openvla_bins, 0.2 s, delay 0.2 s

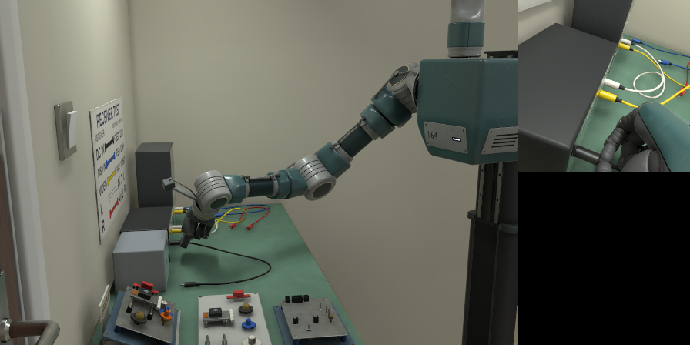R -196 191 1324, -36 91 19, -6 -22 97, 0, tips 18 39 105, 19 53 107, 7 43 68, -10 40 60, -21 40 54. Base. Camera 495, -1 -98 -21

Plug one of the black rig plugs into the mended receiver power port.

125 128 128 128 128 128 1 128 128 128 128 128 128 128 128 127 128 129 127 128 128 127 128 128 128
